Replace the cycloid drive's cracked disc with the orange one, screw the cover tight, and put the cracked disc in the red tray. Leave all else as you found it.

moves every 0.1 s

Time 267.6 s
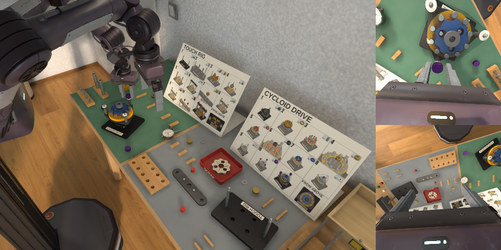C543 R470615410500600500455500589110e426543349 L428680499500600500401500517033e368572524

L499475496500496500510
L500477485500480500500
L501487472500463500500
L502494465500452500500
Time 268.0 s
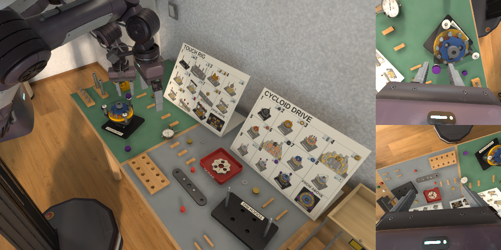C543 R470614410500600500455500589110e426543349 L429672491500600500402500478043e368570523

L502498463500448500500
L502500462500446500500
L501500462500446500500e520513487
L501500463500446500500e519511486
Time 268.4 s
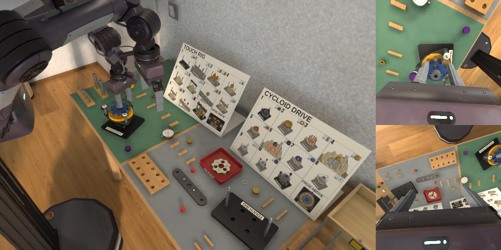C543 R471615410500600500455500589110e426543349 L430672474499600500449500414043e376576519

L501500463500446499500e519513485
L501501463500446499500e519506481
L501502465500447500500e519502477
L502507466500447500500e518501476
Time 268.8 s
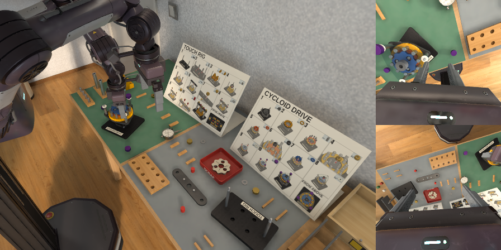C543 R470615409500600500455500589110e426543349 L431673458500600500528500404043e384578511

L501513466500448500500e518502474
L501522470500461500500e518510475
L500532474500477499500e517521478
L500541482500489499500
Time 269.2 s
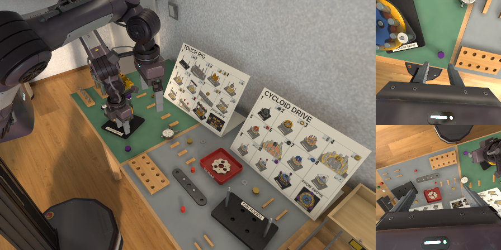C543 R471615409500600500455500589110e426543349 L432685445500600501571501429043e392583501

L499547490
L499543496
L499533500e504527497
L498518501e502515499
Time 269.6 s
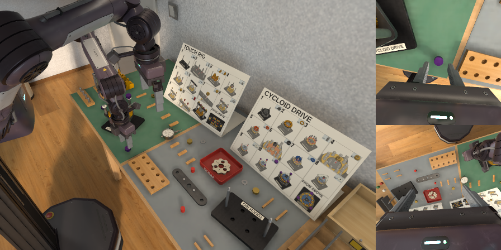C543 R471615409500600500455500589110e426543349 L432701444500600500572501430043e395596496

Le500505500
L499499500
hold
hold
hold
